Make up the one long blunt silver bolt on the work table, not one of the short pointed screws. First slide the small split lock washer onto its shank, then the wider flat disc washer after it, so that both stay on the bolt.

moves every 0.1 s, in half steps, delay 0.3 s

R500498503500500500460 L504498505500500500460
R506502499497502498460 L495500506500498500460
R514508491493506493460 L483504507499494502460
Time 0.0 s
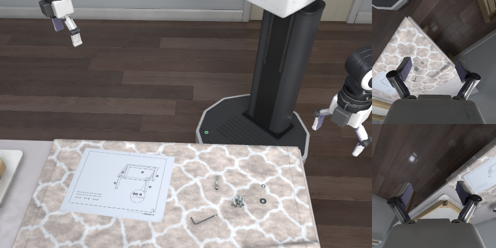C547 R406647480500600500567500426096e458555527 L583662392500600500567500426096e657589414

R527516480487512483460 L457512511497486500460
R541526468480518473472 L429520516496478502472
R554534456473524463500 L403528521496472502500
R566542447467528457500 L384534524495468504500
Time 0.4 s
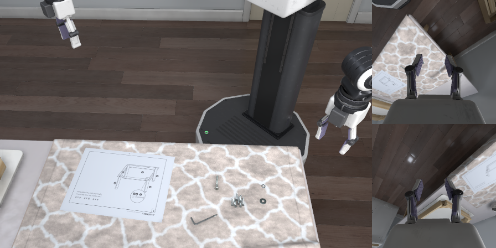C547 R408648478503600497565496424049e458556527 L581663392500600500569500428049e653580413

R573542440465530453500 L374540527494466505500
R576540439464532451500 L373542529494464508500
R577540438462534450500 L374542527494462508500
R577538438461534452500 L374542527494462508500
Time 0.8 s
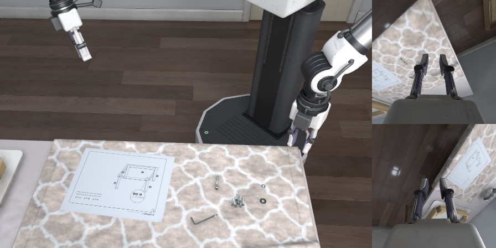C547 R421656467529592474543463418026e455562525 L557671396501600495584497446026e597550411

R576540439462532450500 L378544525494464508500
R575540438462532450500 L384546520494468508500
R573542437462534450500 L401550510495472506500
R572540438462534453500 L425556498497478508500
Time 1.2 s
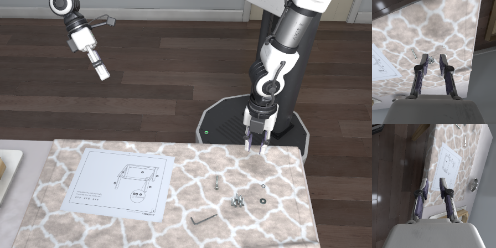C547 R435664455545573448512438423026e453568523 L535679401500600492594497466026e565551420

R573540440462534453500 L453556486498486506500
R575540438462534453500 L476554478499492504500
R568538443464532454500 L491542479
R559532449468528459500 L497530483
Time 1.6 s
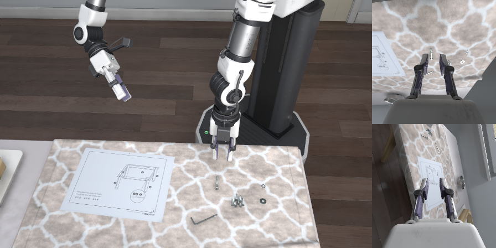C547 R451673441549537421468423445026e455587514 L516691401500599488599499485026e540565429

R546524464475522470500 L500516490
R534516477481516479500
R520508490488510486500
R507502497495506494500
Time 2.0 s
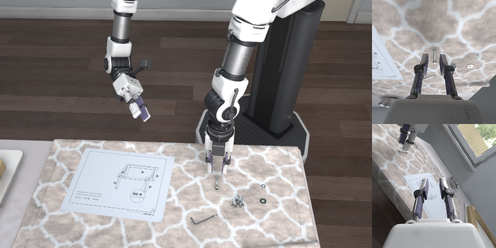C547 R461680431540509409441426467026e461601508 L514698397499599489599500486026e539571427

hold
L500498503
hold
hold
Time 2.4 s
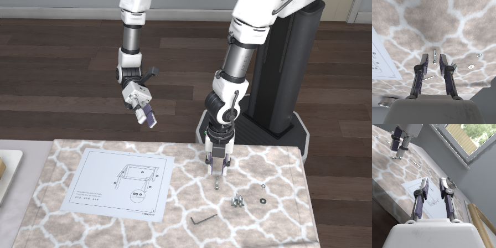C547 R465681428534500406434429476026e465609506 L514698397498599488599500486026e540572426

hold
R502498501
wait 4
R502498504
L502496504
R502496504
L502496504
hold
hold
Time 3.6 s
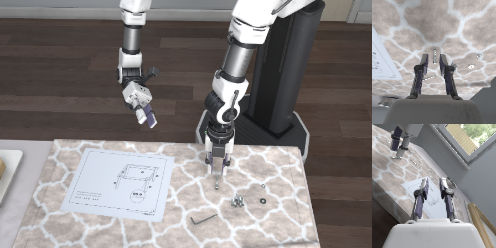C547 R465682428534500406434429476026e465609505 L514698397498599488599500486026e539572426

hold
L502500501
L501504498500498500500
L502508497
L502510494500498500500
L502508494499498502500
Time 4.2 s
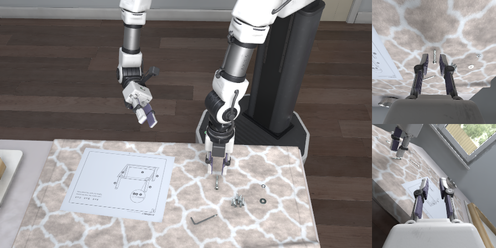C547 R465681428534500406434429476026e465609505 L514698397498599488599500486026e539572426

L501508496
L502508497498498499500
L502508497498498499500
L502508497
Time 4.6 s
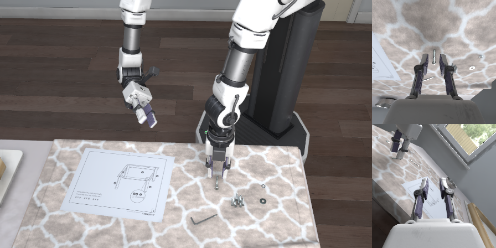C547 R465681428534500406434429476026e465609505 L514700396498599488599500488026e540574425

L501508496500498500500
L502508497500498500500
L503508500
L500508503
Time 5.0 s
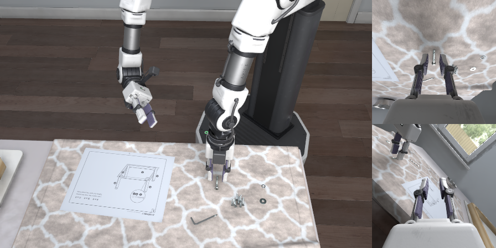C547 R465681428534500406434429476026e465609505 L515703395499599488599500489026e540576424

R500498503 L500508503
L500508503
L502508501
L500508503
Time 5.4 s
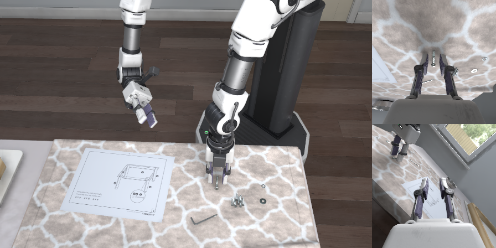C547 R465681428534500406434429476026e465609505 L514705394499599488599500490026e539579424

L500508503
L502498501
hold
hold
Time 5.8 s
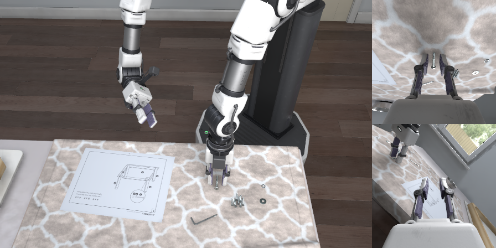C547 R465681428534500406434429476026e465609505 L514706394499599488599500490026e539580423

hold
L502498504
hold
hold
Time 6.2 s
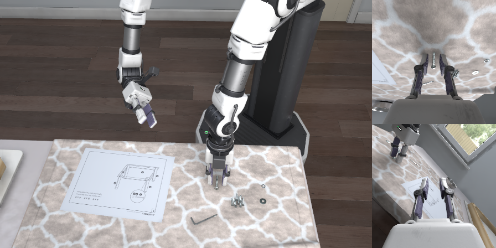C547 R465681428534500406434429476026e465609505 L514706394499599488599500490026e539580423

L500496503
L500494503
hold
L502496501500500500490
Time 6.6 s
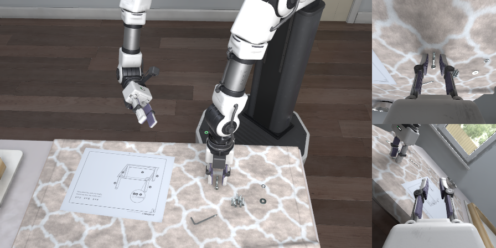C547 R465681428534500406434429476026e465609505 L515706394499599488599500490026e539580423

L502498501500500500490
L502498501500500500490
L502498504500500500484
hold
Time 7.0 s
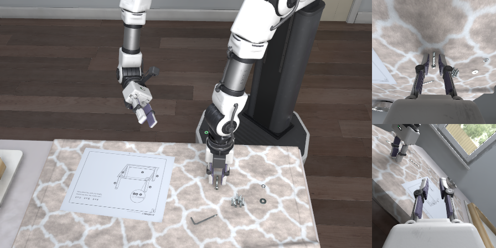C547 R465681428534500406434429476026e465609505 L515706394499599488599500490016e539580423

hold
L500494503
L500484503
L502478501
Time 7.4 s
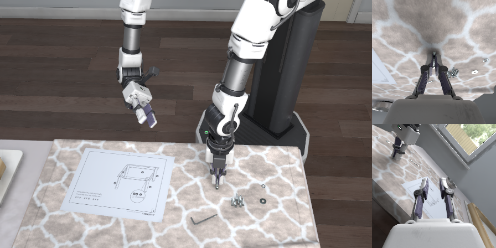C547 R465681428534500406434429476026e465609505 L515706394499599488599500490005e539580423

L503482502
hold
hold
L499498502
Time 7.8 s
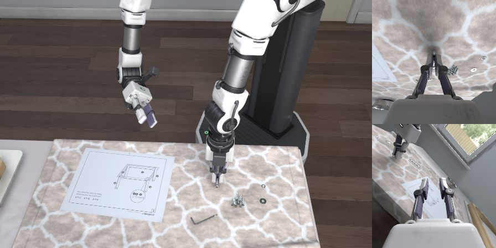C547 R465681428534500406434429476026e465609505 L515703394499599488599500490005e540577424

R502498501503500492500 L498492503499492502500
R503498500505500484500 L494482505500484503500
R507496497510500470500 L490468507504472505500
R508496496516500457500 L485458507507460507500
R509496494520500445500 L477450508509448511500
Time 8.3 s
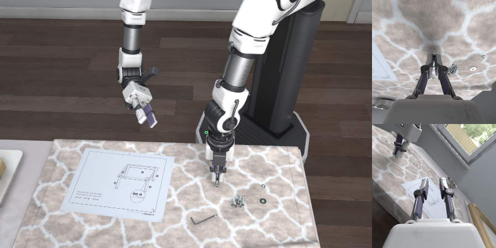C547 R465681428534500406432431475026e465609505 L514702394499599488600500491005e540577424

R510498493522500439500 L470448508509440514500
R510498493524500433500 L460450508511438513500
R509496491524500433500 L452456505511438513500
R510496490524500433500 L445462504511436513500
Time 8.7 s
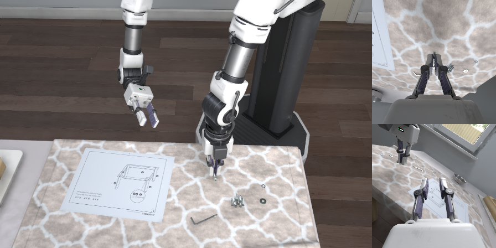C547 R466681427534500406416455469026e466609505 L511695395496600491598505518005e541571426

R511498491525500434500 L442468502509436514500
R511498491524500433500 L439470503509436514500
R510496493524500433500 L439470503509436514500
R510496493524500433500 L438468504509436514500
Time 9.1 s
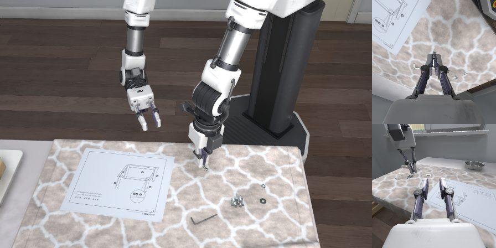C547 R468681424534500406406503466026e468609504 L502686396491599495580510559005e540566429

R511496491524500433500 L438470504509436514500
R511496491525500432500 L438470504509436514500
R511496491524500433500 L441472507509438514500
R507496493522500442500 L445478517509440514500
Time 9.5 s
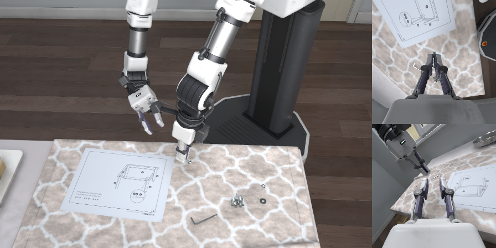C547 R470681422535500406419550470026e470609502 L489680396483599496545511589005e536566433

R506498495518500451500 L452484529508440513500
R505496496514502463500 L462490539507446510500
R506498499509502474500 L472496542506458509500
L483500537504468508500
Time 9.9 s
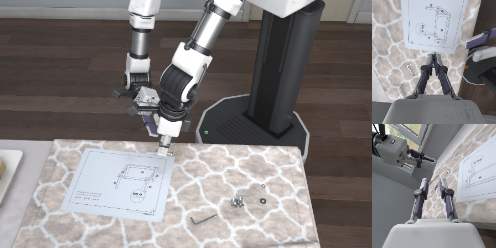C547 R472681420535500406450585482026e471610501 L477675397477597494502507600005e533566437

L490500527504480505500
L497500518503490502500
hold
hold
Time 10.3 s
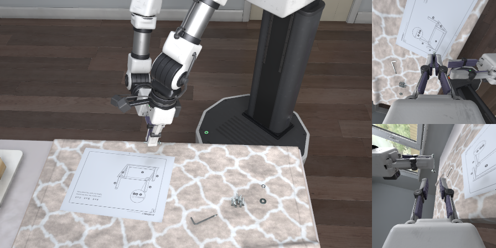C547 R473681419534500406468594488026e472610501 L470674404473596490470502595005e528565444

R502496501
hold
hold
hold
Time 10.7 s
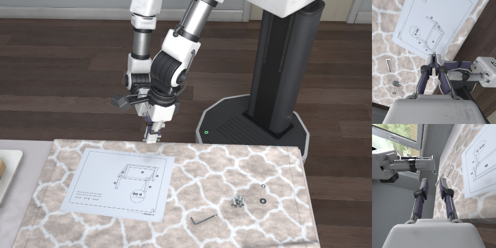C547 R473681419534500406468594488026e472610501 L470675406472596490466500594005e527565446

L502498501
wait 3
R506498492
R510498480
R512500469501498498500
R512500467
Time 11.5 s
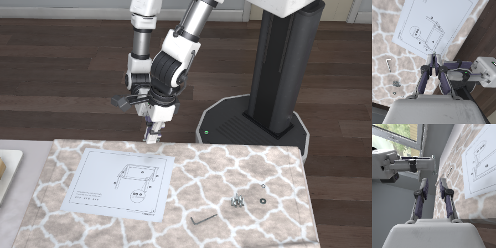C547 R473680418534500406468594488026e473610501 L470675406472596490466500594005e528565446

R512498474500500500500
R509498484
hold
hold
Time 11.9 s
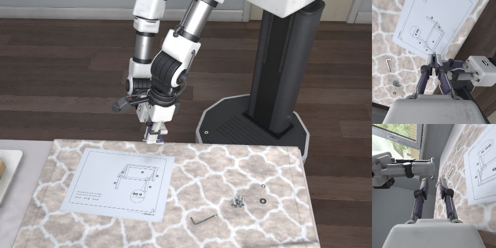C547 R475681412535500406468594488026e475613500 L470675406472596490466500594005e528565446

R500498503
hold
R500498503500500500474
hold
hold
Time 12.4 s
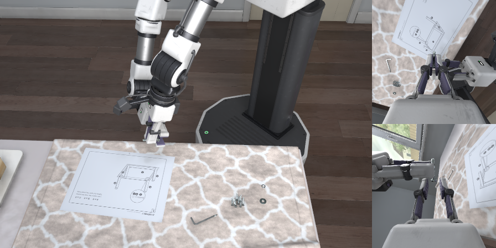C547 R476681411534500406468594488026e476613499 L470675406472596490466500594005e528565446

hold
hold
hold
L500498503499500502511
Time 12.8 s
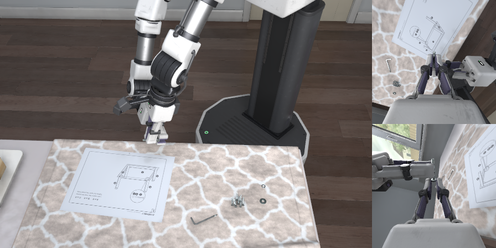C547 R476681411534500406468594488010e476613499 L470675406472596490466500594005e528565446

hold
R502496501
hold
L505490504
L509480504
L525472503
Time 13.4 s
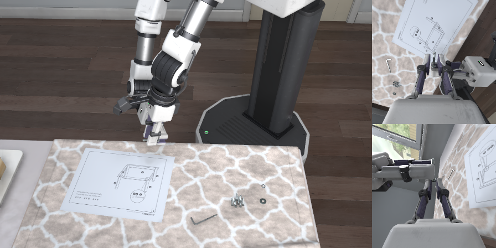C547 R476681411534500406468594488010e476613499 L470675406472595489466500594017e528565446

L547474500499504504500
L569486493498506506500
L581508487499510509500
L585526485499510509500
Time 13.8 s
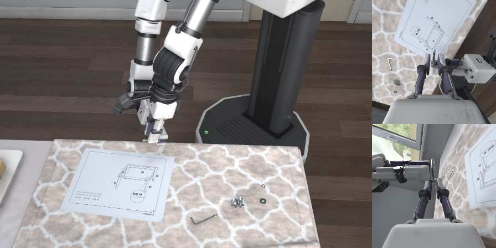C547 R476681411535500406468594488010e476613499 L472672406472595489466500594017e529561446

R500500503499500502500 L583532484499510509500
R500500503498500506500 L579530486497510508500
R500498503496500509500 L577530489497510508500
R500496503495500514500 L577530489496508509500
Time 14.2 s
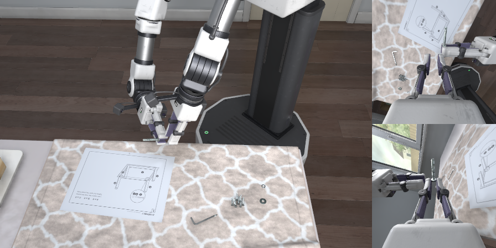C547 R476681411534500406468594488010e476614499 L488673403465593490472499596017e540556436

R500498503491500523500 L587536486497510510500
R499500502488500533500 L599542483496512512500
R499502502485500541500 L608546480496514512500
R499500502483500547500 L616548476495514514500
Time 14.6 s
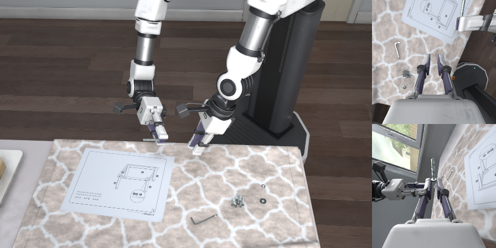C547 R476681411534500406463592486010e476614499 L502678400459591491477499597017e550557426

R498500503480500552500 L617550479496514512500
R496500502480500555500 L608550480496510509500
R496500502480500552500 L588546485495508506500
R496500502481500550500 L569542486496506505500
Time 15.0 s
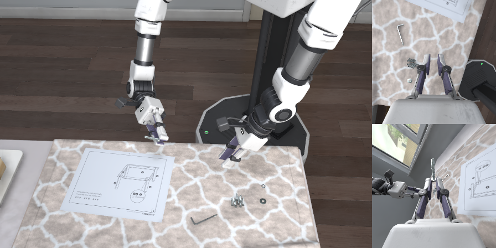C547 R475681410534500406436573477010e475614500 L526689394448585494487499599017e582569404

R498500503484500543500 L551534490
R498500503488500531500 L536522494500502500500
R499498502491500519500 L523512499
R500498503
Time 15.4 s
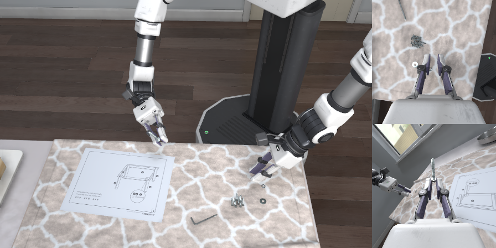C547 R475682410534500406416545469010e475616500 L542698391444583495492500600017e597578399

hold
hold
hold
L500498503
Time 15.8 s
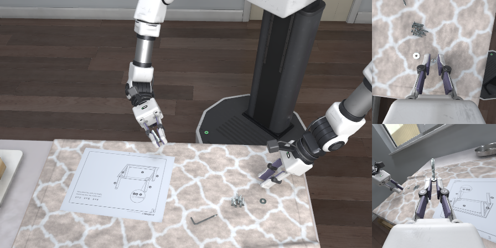C547 R474682410534500406410529467010e475616500 L547701390443582496493500600017e602582398

hold
hold
hold
hold
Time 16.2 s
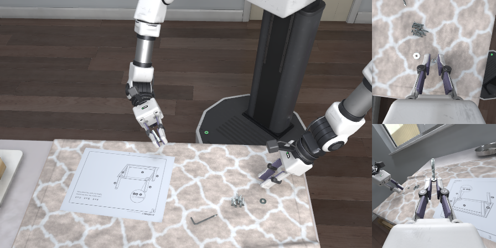C547 R474682410534500406410530467010e475616500 L547701390444583496493500600017e602582398

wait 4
L499496504
L498496506
hold
hold
hold
L500500503
L499504504
L496506505
L496508505
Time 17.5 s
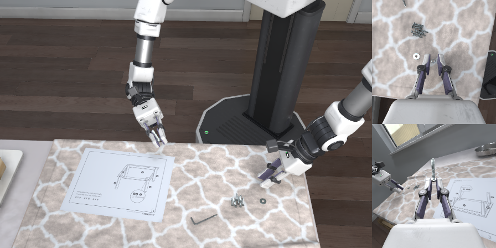C547 R474682410534500406410530467010e475616500 L547701390444583496493500600017e602582398

L499508504
L500508503
L500506503
L499506504
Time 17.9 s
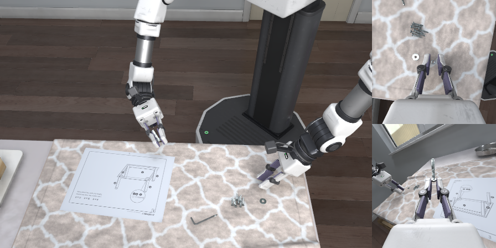C547 R474682410534500406410530467010e475616500 L546703390444583496493500600017e599583398

L501508506
L502508504
L500508503
L500496503
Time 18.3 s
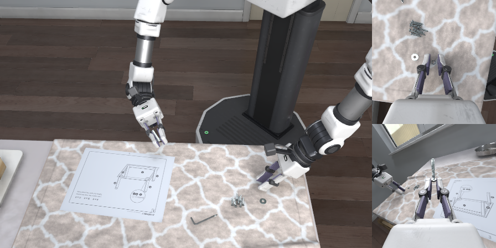C547 R474682410534500406410530467010e475616500 L546705390444583496493500600017e598584398

hold
L500498503
hold
hold
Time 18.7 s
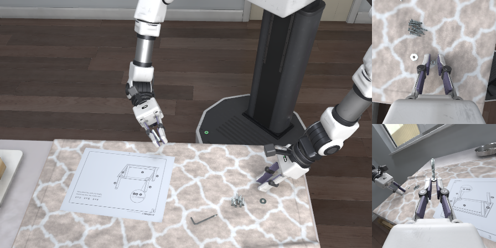C547 R474682410534500406410530467010e475616500 L546705390444582496493500600017e597585398

hold
L500500503
L500500503500500500492
hold
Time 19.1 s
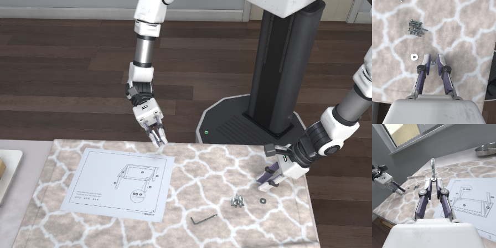C547 R474682410534500406410530467010e475616500 L546705390444582496493500600017e597585398

L500500503
L500500503497500500496
hold
L500500503500500500500
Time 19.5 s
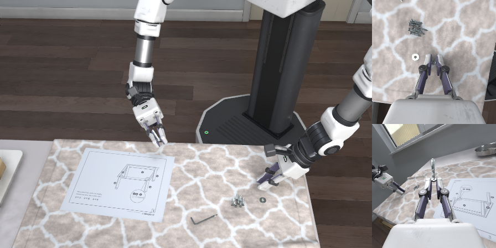C547 R474682410534500406410530467010e475616500 L546706390444582496493500600011e597585398

L500498503
L499488504
L501478506
L501480506
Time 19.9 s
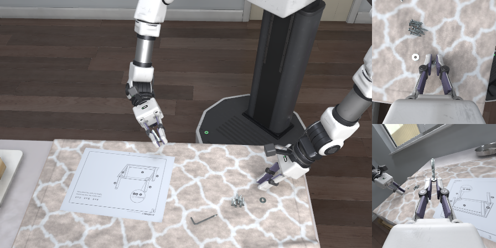C547 R474682410534500406410530467010e475616500 L546706390443582496493500600010e597585398

hold
hold
hold
hold
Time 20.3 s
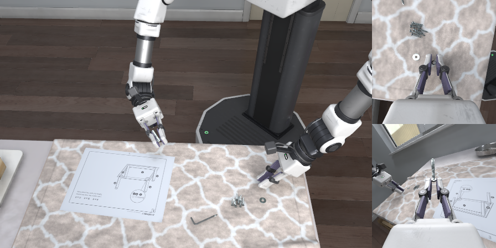C547 R474682410534500406410530467010e475616500 L546703390443582496493500600010e600583398

hold
L494484505500498497500
L483470507500496497500
L466450513500494493500
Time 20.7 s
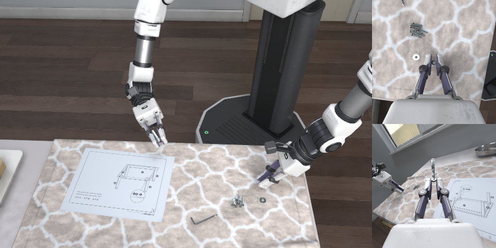C547 R474682410534500406410530467010e475616500 L546703390443582496493500600010e600583398

L453434518501492491500
L434422523502490487500
L419416530502488487500
L407418534502488487500
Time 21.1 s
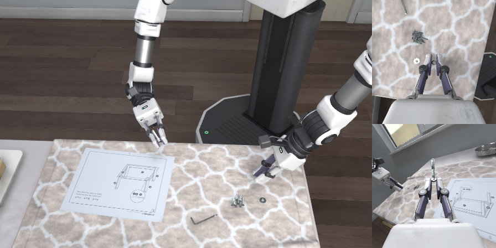C547 R474682410534500406410530467010e475616500 L540694391447585494489500599010e595574400

L405426535502488487500
L422442530503490490500
L442456522503492492500
L453464518504492495500
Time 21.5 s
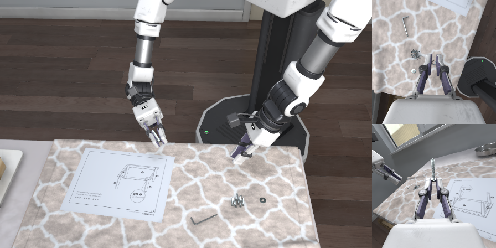C547 R474682410534500406410530467010e475616500 L522679397457590491480500598010e572556413

L455468517502492494500
L452468519501494496500
L449466520502494494500
L450466521502494494500
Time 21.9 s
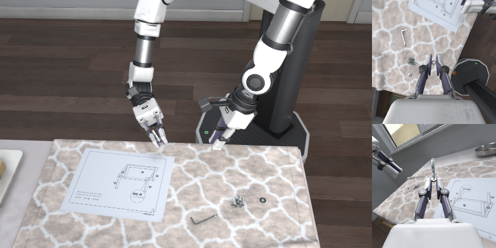C547 R475682410534500406410530467010e475616500 L510671400462592490475500597010e558549425

L452468519502492494500
L440466521502492494500
L425464525503492492500
L420472526503492492500
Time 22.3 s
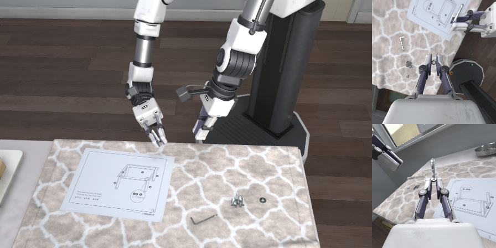C547 R474682410534500406410530467010e475616500 L501665403467594490471500596010e551546434

L426486523
L443500518501498498500
L459508512
L476510510
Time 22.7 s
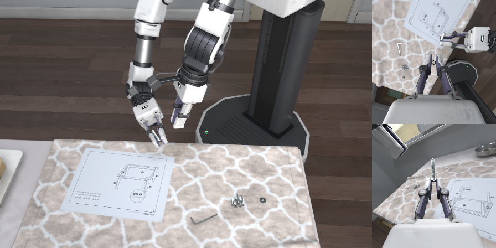C547 R474682410534500406410530467010e475616500 L484659408473596489466501594010e538547448

L488508506
hold
hold
hold
